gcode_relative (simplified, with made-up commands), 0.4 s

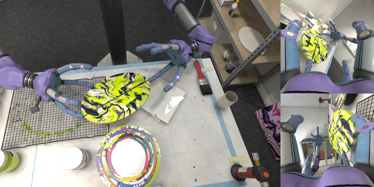R 546 -468 935, 71 68 -19, -58 41 -70, 192, tips 0 -106 179, 106 -1 179, 0 106 179, -105 0 180. L 636 -187 969, -14 -99 -5, 4 -5 100, 195, tips 0 110 179, 110 0 179, 0 -109 179, -110 0 179. Camera 904 -476 1521, -33 28 -90, 61 79 2

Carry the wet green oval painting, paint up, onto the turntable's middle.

T1 G91 G1 X48.5 Y3.9 Z15.1 A0.4 B-0.5 C0.2 S190.3
T1 M100 (index) 0.6 1.1 0.2
T2 G91 G1 X45.6 Y4.7 Z14.7 A0.5 B0.0 C8.7 S184.7
